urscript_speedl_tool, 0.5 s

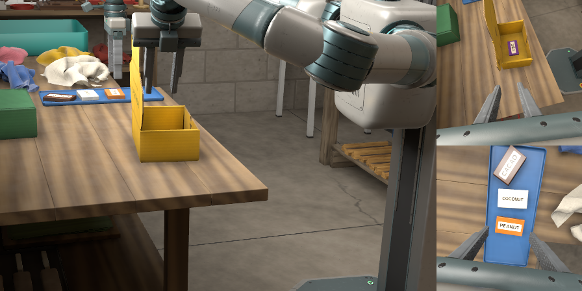R -296 467 2165, 0 100 -1, -28 1 96, 98. L -105 339 1446, -10 88 46, 98 0 20, 40. Base. Camera 549, 1 30 95, 100 -3 0

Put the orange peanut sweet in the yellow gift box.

speedl(in_tool([0.002, 0.003, 0.105, 0.00, 0.00, 0.00]), a=5) # right
rq_move(61) # right
speedl(in_tool([0.000, 0.000, 0.000, 0.00, 0.00, 0.00]), a=5) # left
rq_move(175) # left
set_base([0.000, 0.000, 0.000])
